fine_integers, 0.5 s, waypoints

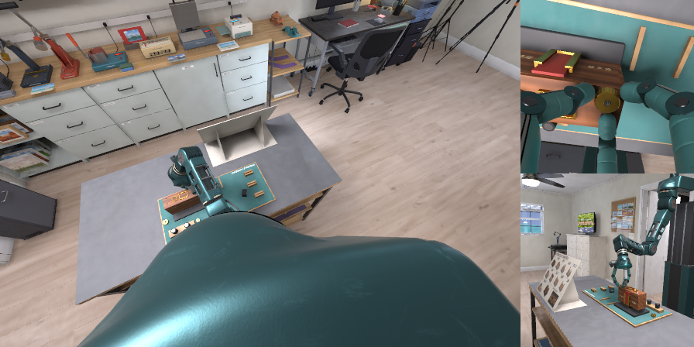R 521 148 137, 0 0 -100, -27 -96 0, 29, tips 0 -23 152, 20 12 153, -20 12 153. Base. Camera 92 -23 858, 46 -18 -87, -35 -94 0
52132,14754,13731,-31102,4227,18,2927,0,-2253,15224,2007,1159,15255,-2001,1155,15266,0,0,0

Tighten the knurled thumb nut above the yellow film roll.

52246,14783,13756,-31098,4267,27,710,0,-1675,15225,1328,755,15264,-1611,945,15281,-1,1,-1
